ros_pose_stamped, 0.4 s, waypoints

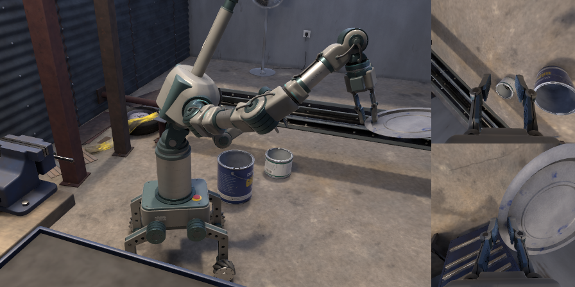R 572 -578 1042, 29 -24 -93, 74 -56 38, 20. L 583 270 594, 45 4 -89, -88 -10 -46, 46. Base. Camera 38 -1503 1485, 9 87 -48, 99 -10 1
right_pose: {position: {x: 0.5720, y: -0.5780, z: 1.0424}, orientation: {x: 0.879, y: 0.437, z: 0.077, w: 0.176}}
right_gripper: {position: 0.0197}
left_pose: {position: {x: 0.5826, y: 0.2702, z: 0.5942}, orientation: {x: -0.725, y: 0.648, z: -0.162, w: 0.169}}
left_gripper: {position: 0.0462}
base: {forward: 0.0000, left: 0.0000, turn_left: 0.000}

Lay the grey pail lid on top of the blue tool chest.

right_pose: {position: {x: 0.5717, y: -0.5813, z: 1.0409}, orientation: {x: 0.879, y: 0.436, z: 0.080, w: 0.175}}
right_gripper: {position: 0.0000}
left_pose: {position: {x: 0.5827, y: 0.2683, z: 0.5950}, orientation: {x: -0.724, y: 0.648, z: -0.161, w: 0.170}}
base: {forward: 0.0300, left: -0.0213, turn_left: -0.134}
